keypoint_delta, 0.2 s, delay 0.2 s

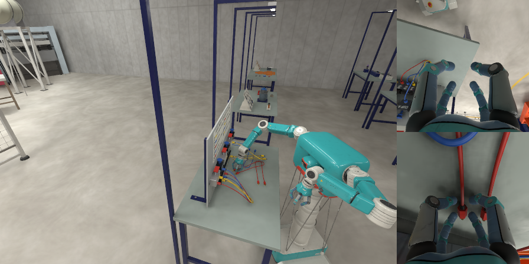R 338 1213 1456, -23 97 -10, -35 -18 -92, 34, tips 0 -23 122, 24 0 123, 0 24 123, -25 0 123. L 557 910 802, -21 98 2, 65 15 -75, 44, tips 0 28 123, 29 0 123, 0 -29 123, -29 0 123. Base. Camera 1230, -1 48 88, 100 2 0

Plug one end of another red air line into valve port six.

R502504502496498487505502511t500506500i493500500m500492500r506500500 L499500500504501497498499504t500500500i500500500m500500500r500500500 B500500500
